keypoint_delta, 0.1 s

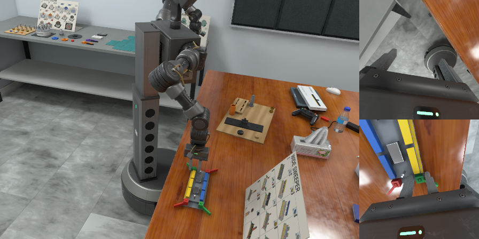R 140 945 1092, 0 100 0, -98 0 21, 30. L 159 783 2278, 0 100 0, 37 0 -93, 110. Base. Camera 975, 4 53 85, 100 -7 0

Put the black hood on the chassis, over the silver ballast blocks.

R501483500499500501499500501 L500500500
